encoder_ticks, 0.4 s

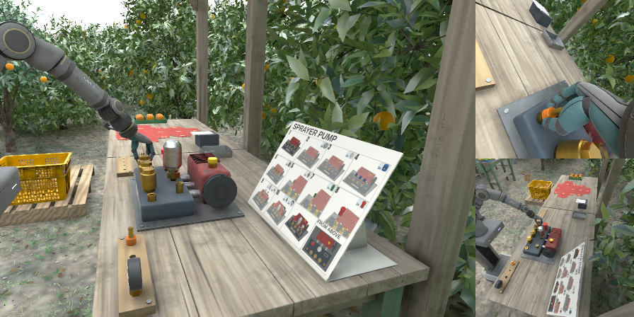R joints -32 40 0 93 -32 14 40, 533 277 92, -1 -2 -100, 94 34 -2, 14, tips 12 24 104, 20 50 105, 2 50 105. Torso joints 587. Base. Camera 456 -864 412, 35 90 -27, 93 -36 3
1688,2499,2044,3106,1688,2208,2504,14,12,24,104,20,50,105,2,50,105,587,0,0,2048

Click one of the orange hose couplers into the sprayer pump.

1686,2500,2042,3105,1687,2209,2505,8,12,23,104,19,51,105,3,51,105,587,0,0,2048
